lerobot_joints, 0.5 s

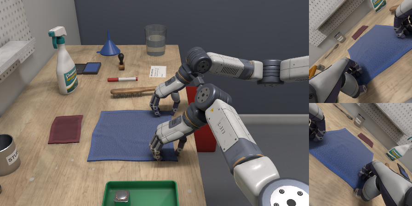R joints 50 40 -39 89 47 -72 16, 661 -256 896, 3 0 -100, 97 24 3, 34, tips 15 23 124, 21 71 125, 4 71 125, -12 71 122, -28 73 109. L joints 73 8 -79 82 35 -86 75, 625 -53 896, 2 0 -100, -100 -8 -2, 33, tips 15 -23 124, 21 -71 125, 4 -71 125, -12 -71 122, -28 -73 109. Torso joints 656. Base. Camera 565 553 1449, 14 -84 -53, -99 -16 -1
{"right_j1.pos": 49.7, "right_j2.pos": 40.0, "right_j3.pos": -38.9, "right_j4.pos": 89.2, "right_j5.pos": 47.5, "right_j6.pos": -71.8, "right_j7.pos": 15.8, "right_grip.pos": 35, "right_thumb_x.pos": 14.9, "right_thumb_y.pos": 22.7, "right_thumb_z.pos": 124.0, "right_index_x.pos": 20.9, "right_index_y.pos": 71.3, "right_index_z.pos": 125.0, "right_middle_x.pos": 4.1, "right_middle_y.pos": 71.4, "right_middle_z.pos": 125.2, "right_ring_x.pos": -12.4, "right_ring_y.pos": 71.2, "right_ring_z.pos": 121.8, "right_little_x.pos": -27.8, "right_little_y.pos": 73.3, "right_little_z.pos": 109.1, "left_j1.pos": 73.0, "left_j2.pos": 7.6, "left_j3.pos": -78.7, "left_j4.pos": 81.6, "left_j5.pos": 35.1, "left_j6.pos": -85.9, "left_j7.pos": 75.5, "left_grip.pos": 34, "left_thumb_x.pos": 15.1, "left_thumb_y.pos": -23.2, "left_thumb_z.pos": 124.1, "left_index_x.pos": 20.9, "left_index_y.pos": -71.1, "left_index_z.pos": 124.9, "left_middle_x.pos": 4.1, "left_middle_y.pos": -71.2, "left_middle_z.pos": 124.7, "left_ring_x.pos": -12.4, "left_ring_y.pos": -71.4, "left_ring_z.pos": 121.7, "left_little_x.pos": -27.8, "left_little_y.pos": -73.4, "left_little_z.pos": 109.1, "t1.pos": 655.7, "forward.pos": 0.0, "left.pos": 0.0, "turn_left.pos": 0.0}

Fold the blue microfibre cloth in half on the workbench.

{"right_j1.pos": 49.7, "right_j2.pos": 40.1, "right_j3.pos": -38.9, "right_j4.pos": 89.3, "right_j5.pos": 47.5, "right_j6.pos": -71.9, "right_j7.pos": 15.7, "right_grip.pos": 21, "right_thumb_x.pos": 15.1, "right_thumb_y.pos": 32.3, "right_thumb_z.pos": 122.8, "right_index_x.pos": 20.9, "right_index_y.pos": 65.9, "right_index_z.pos": 124.5, "right_middle_x.pos": 4.1, "right_middle_y.pos": 67.3, "right_middle_z.pos": 124.7, "right_ring_x.pos": -12.4, "right_ring_y.pos": 65.0, "right_ring_z.pos": 121.8, "right_little_x.pos": -27.9, "right_little_y.pos": 67.1, "right_little_z.pos": 109.1, "left_j1.pos": 73.1, "left_j2.pos": 7.4, "left_j3.pos": -78.7, "left_j4.pos": 81.3, "left_j5.pos": 35.2, "left_j6.pos": -86.2, "left_j7.pos": 75.2, "left_grip.pos": 35, "left_thumb_x.pos": 15.2, "left_thumb_y.pos": -22.9, "left_thumb_z.pos": 124.2, "left_index_x.pos": 20.9, "left_index_y.pos": -71.1, "left_index_z.pos": 125.9, "left_middle_x.pos": 4.1, "left_middle_y.pos": -70.8, "left_middle_z.pos": 125.4, "left_ring_x.pos": -12.5, "left_ring_y.pos": -71.1, "left_ring_z.pos": 121.8, "left_little_x.pos": -27.4, "left_little_y.pos": -73.9, "left_little_z.pos": 108.9, "t1.pos": 655.5, "forward.pos": -0.1, "left.pos": 0.0, "turn_left.pos": 0.0}
